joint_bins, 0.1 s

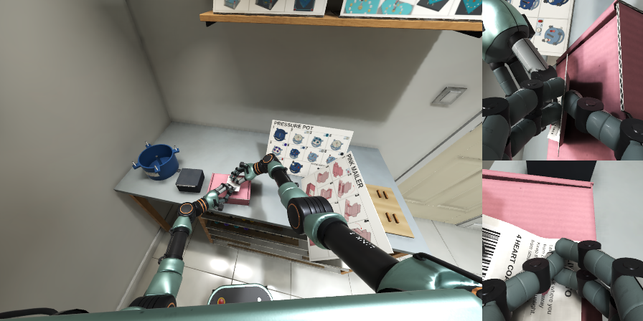R joints 42 -7 31 49 -66 -14, 631 11 886, 15 76 -63, 99 -8 15, 0, tips 0 -7 145, 12 2 146, -12 -1 143. L joints 2 -5 76 75 -48 -76, 553 24 897, 61 -75 -26, -37 2 -93, 0, tips 0 8 145, 12 -5 146, -12 -6 146. Torso joints 821. Base. Head -3 48. Camera 127 -4 1581, 67 -3 -74, -5 -100 0

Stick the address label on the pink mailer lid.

128 128 128 128 128 128 1 128 128 128 128 128 128 128 128 128 128 128 128 128 128 128 0 128 128 128 128 128 128 128 128 128 128 128 128 128 128 128
